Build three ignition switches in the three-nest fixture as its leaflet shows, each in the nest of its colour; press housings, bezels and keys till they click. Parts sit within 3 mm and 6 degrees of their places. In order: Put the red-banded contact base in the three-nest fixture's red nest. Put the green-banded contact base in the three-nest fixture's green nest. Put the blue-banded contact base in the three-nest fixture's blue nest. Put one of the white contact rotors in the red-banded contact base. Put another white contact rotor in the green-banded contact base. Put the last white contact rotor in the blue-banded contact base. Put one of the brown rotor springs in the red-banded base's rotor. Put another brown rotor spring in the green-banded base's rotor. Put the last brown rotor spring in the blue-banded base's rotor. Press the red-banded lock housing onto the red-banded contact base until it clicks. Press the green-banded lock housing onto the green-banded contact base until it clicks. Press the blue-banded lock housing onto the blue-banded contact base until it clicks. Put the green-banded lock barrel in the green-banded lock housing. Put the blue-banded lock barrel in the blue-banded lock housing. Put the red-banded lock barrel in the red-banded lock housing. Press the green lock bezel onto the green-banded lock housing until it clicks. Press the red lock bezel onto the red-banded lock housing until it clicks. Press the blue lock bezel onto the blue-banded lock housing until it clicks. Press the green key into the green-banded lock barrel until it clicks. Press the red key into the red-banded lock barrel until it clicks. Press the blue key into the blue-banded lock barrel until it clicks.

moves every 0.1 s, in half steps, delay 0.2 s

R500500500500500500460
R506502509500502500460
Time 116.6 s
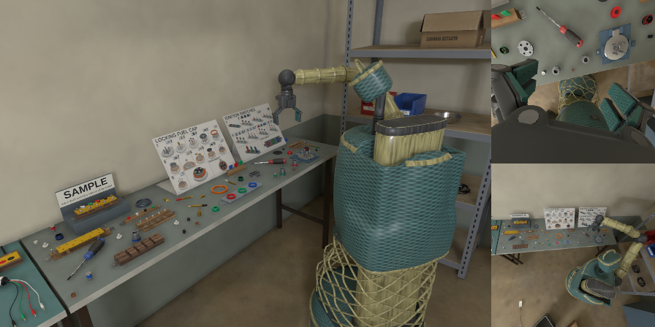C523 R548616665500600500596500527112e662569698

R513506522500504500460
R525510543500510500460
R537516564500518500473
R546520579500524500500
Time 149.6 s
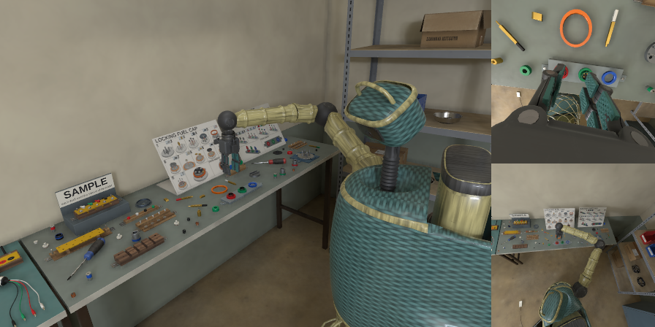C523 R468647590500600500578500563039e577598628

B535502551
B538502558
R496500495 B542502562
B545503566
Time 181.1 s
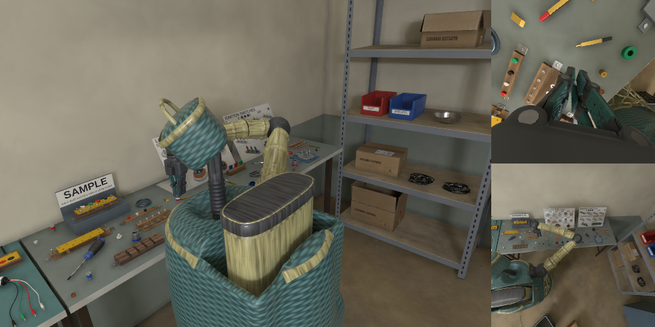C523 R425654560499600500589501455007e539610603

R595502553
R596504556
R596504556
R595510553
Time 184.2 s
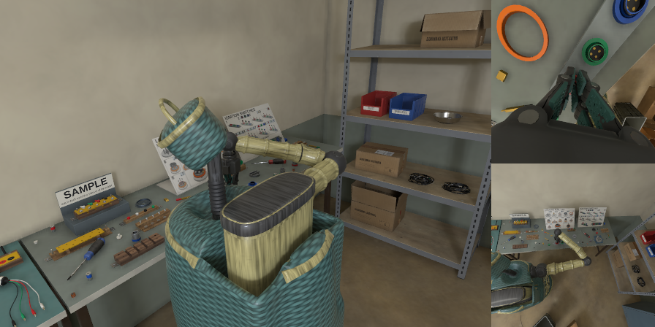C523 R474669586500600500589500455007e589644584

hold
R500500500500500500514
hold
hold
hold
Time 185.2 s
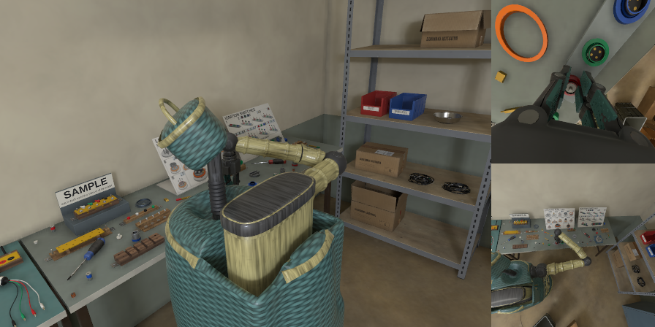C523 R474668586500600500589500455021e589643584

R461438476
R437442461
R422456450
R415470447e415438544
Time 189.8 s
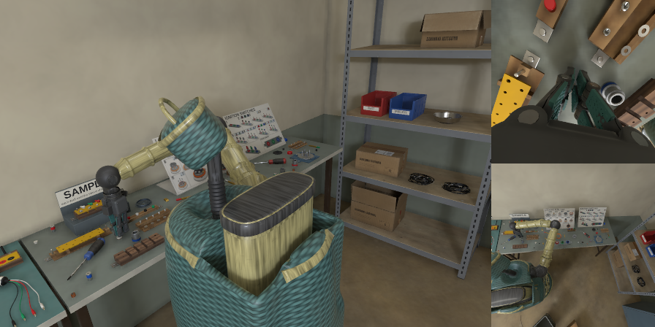C523 R365674520500600500589500455007e458598593

hold
hold
R502482501
R505460504
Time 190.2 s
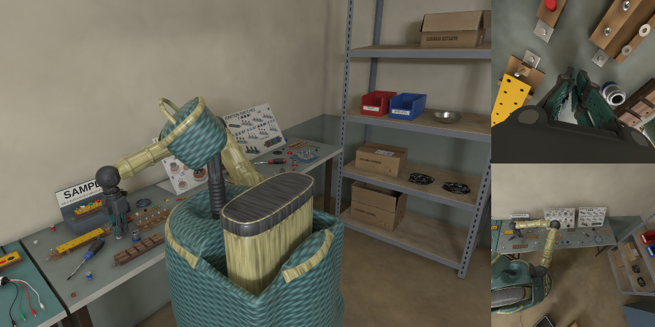C523 R365674520500600500589500455007e458598593

R519438511
R536428522e553476509
R557432537e576484519
R573442549e594490524
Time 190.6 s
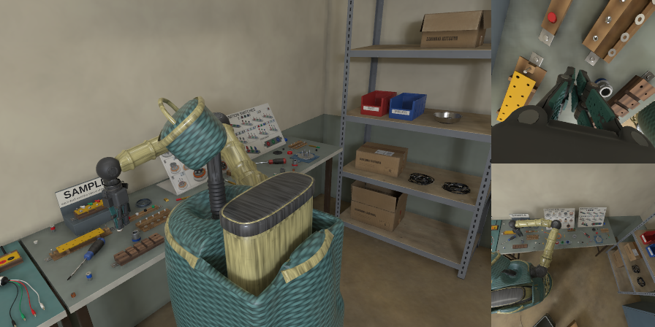C523 R369662523500600500589500455007e465594594

R584454554e604498527
R587466557e608506525
R591476559e611514522
R592482560e612520520
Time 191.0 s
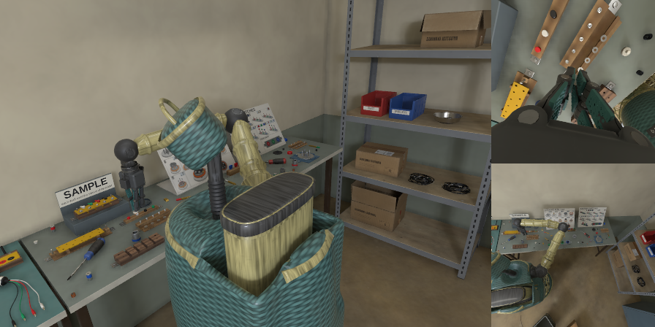C523 R384653533499600500589501455007e482592598

R592486560e613524516
R592490560e613530511
R594494562e615534505
R592496560e613540501
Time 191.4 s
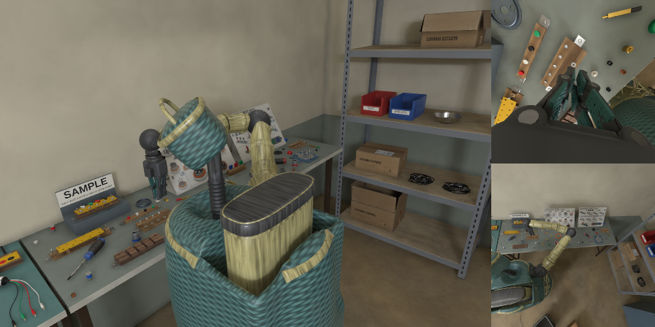C523 R407648548499600500589501455007e514599604

R594498562e612546496
R592498560e609546491
R594498562e608548485
R592500560e606552481
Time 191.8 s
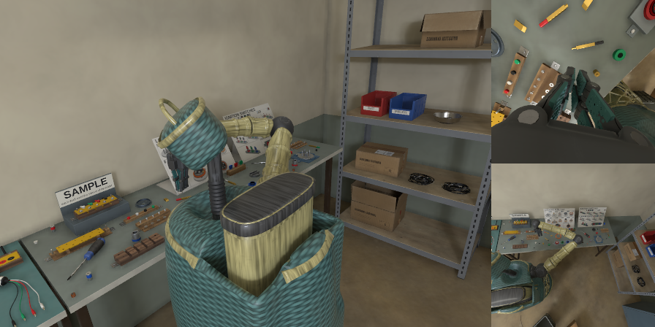C523 R428648562499600500589501455007e539609603

R592502560e599556476
R594502562e597560472
R594502562
R592506560
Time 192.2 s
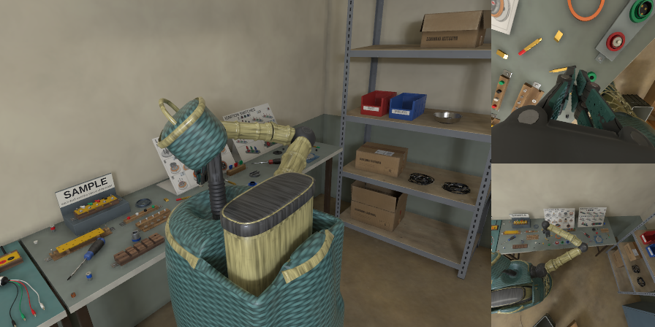C523 R446648574499600499589501455007e557618599

R592510560
R592514560
R592520560
R586528558
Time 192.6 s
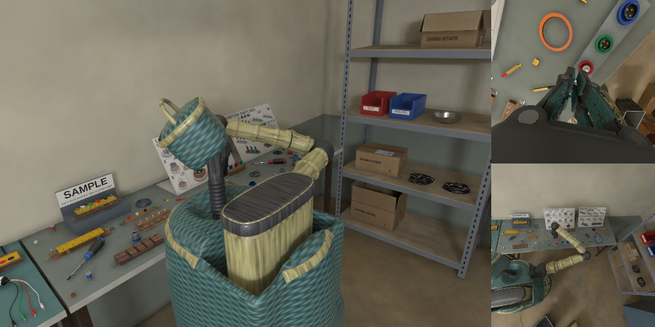C523 R466650587499600499589500455007e577631591

R575540550
R560548539
R537546524
R516538509
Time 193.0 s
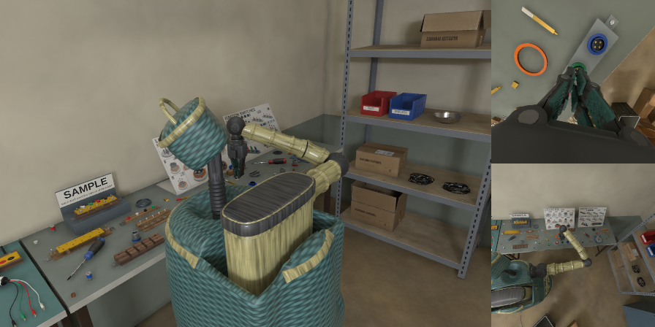C523 R485658600499600499589500455007e594647580

R503528502
R500518500
R500508500
hold
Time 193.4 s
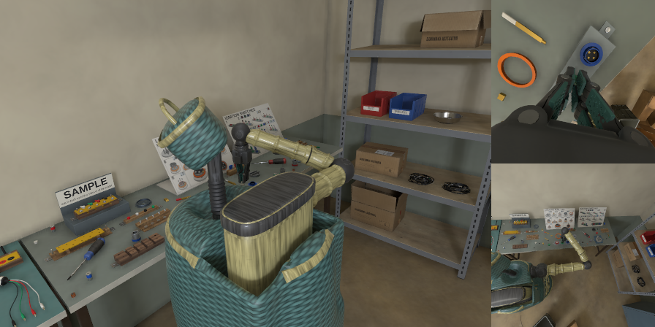C523 R487665601500600500589500455007e596650577

R498500499
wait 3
R500500497
R498502493
R497504490
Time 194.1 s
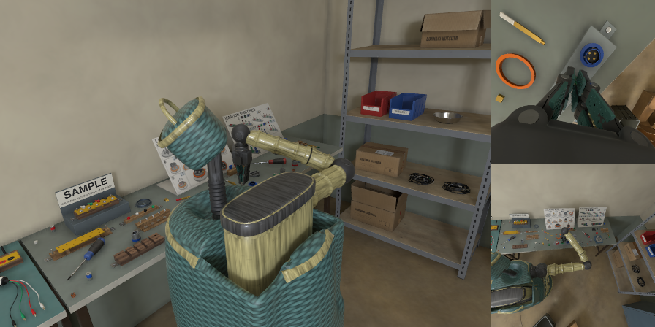C523 R488666601500600500589500455007e596651577

R499506492
R499506494
R498508496
R497508498
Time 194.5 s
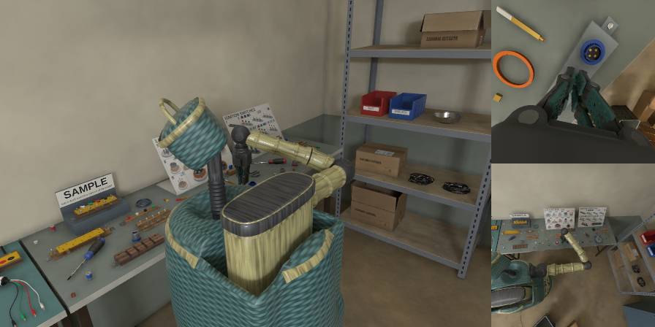C523 R487667600500600500589500455007e597651577

R498508499
R500510500
R500510500
R498506499
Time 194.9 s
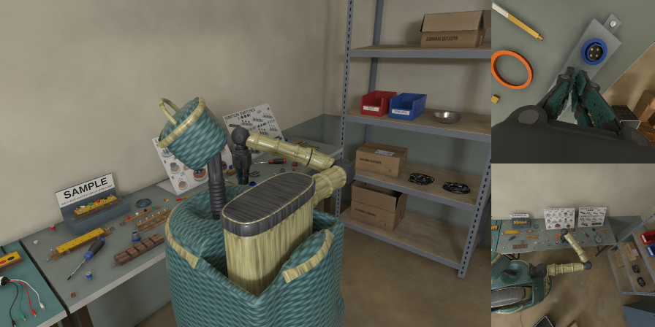C523 R487669600500600500589500455007e597651576

hold
hold
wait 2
R500500500502500501514
hold
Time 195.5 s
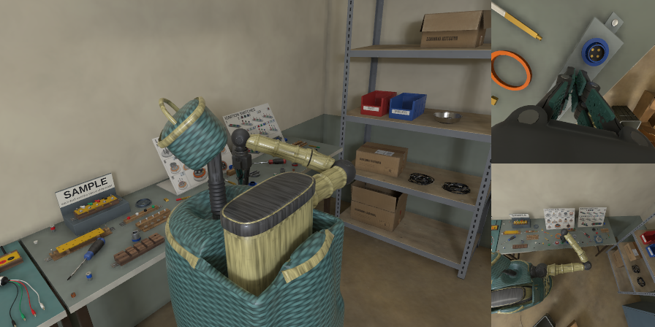C523 R487670600500600500589500455007e597652576

R500498497500500500500
hold
hold
R500500500
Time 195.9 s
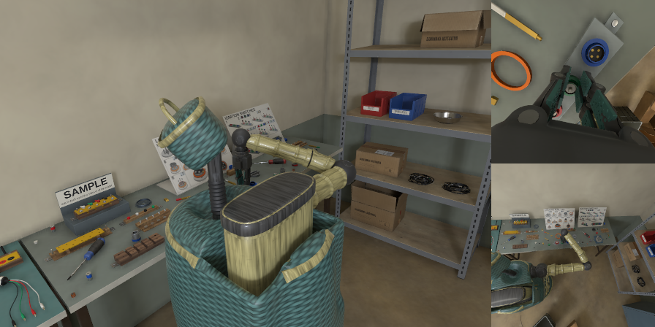C523 R487670600500600500589500455021e598652576

hold
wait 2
R498482499500500500504
R496466495500502500500
R481454479500512500500
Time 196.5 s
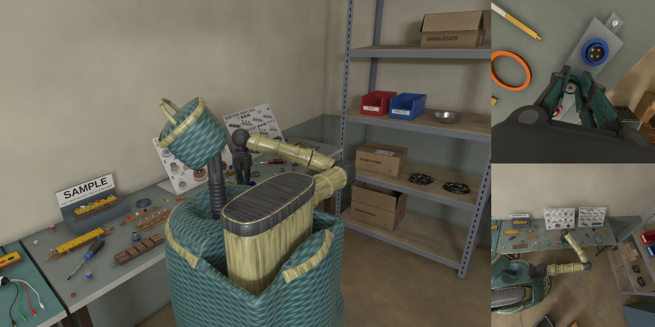C523 R487669600500600500589500455025e597651576

R461452462500524500500
R443458446500534500500
R431470432498542499500
R427482427498548499500
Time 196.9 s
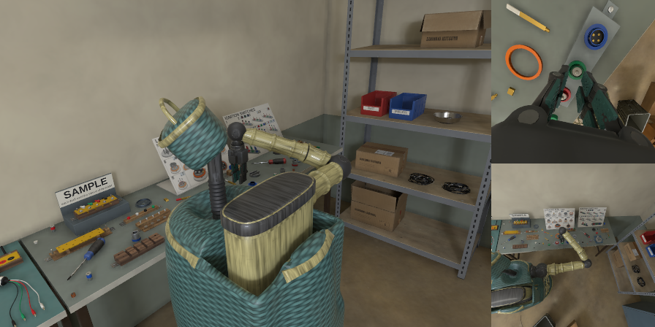C523 R479659592499600501580501441025e591645582

R425490427500552500500
R426494428499556502500
R427496427497560500500e429450539
R427498427497562500500
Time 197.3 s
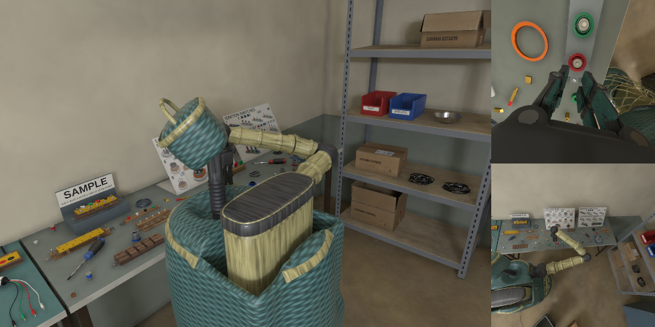C523 R463656576500600501551501414025e577631591

R425502427499562502500
R426500425499562502500
R426502425499560502500
R425506427499558502500
